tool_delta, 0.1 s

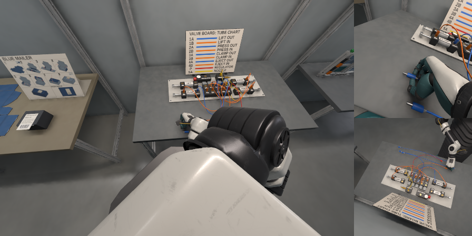R 25 699 354, -34 94 -2, -7 0 100, 3, tips 18 34 106, 18 60 107, 7 44 68, -10 41 60, -21 40 54. Base. Head -45 60. Camera 695, 0 87 50, 100 0 0

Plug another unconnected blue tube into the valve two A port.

R503500490498498497498t500505497i501495497m500500500r500500500l500500500 B500500500
